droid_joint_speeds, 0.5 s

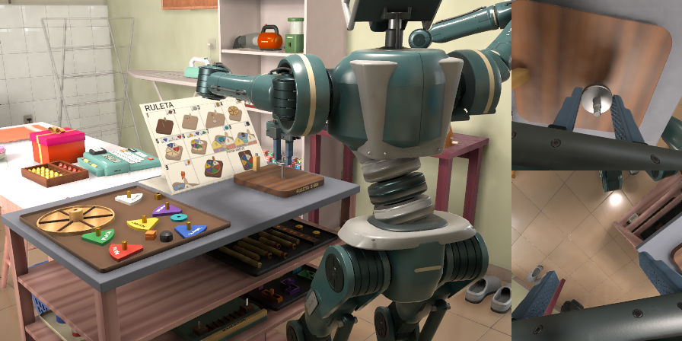R joints -20 128 30 129 122 -72 51, 330 -254 249, 0 0 -100, 0 100 0, 110. L joints 91 27 -103 88 -88 77 -3, 494 106 84, 0 0 -100, -90 -44 0, 40. Torso joints 361. Base. Camera -1065 612 530, 93 -25 -28, -26 -97 -1

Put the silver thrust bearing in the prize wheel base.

[0.00, 0.00, 0.00, 0.00, 0.00, 0.00, 0.00, 0.00, -0.13, -0.03, -0.06, -0.07, -0.10, -0.12, -0.01, 0.73, 0.000, 0.000, 0.000, 0.000]
